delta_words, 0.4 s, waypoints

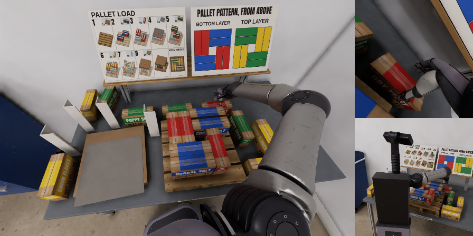R 231 592 568, -1 100 0, -12 0 99, 75, tips 13 -4 104, 18 83 105, 4 83 105, -11 83 102. Base. Head -23 53. Camera 729, 0 80 60, 100 0 0

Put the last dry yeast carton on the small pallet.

R down 40 tipaway 0 open 1t500500500i500500500r500500500 B500500500
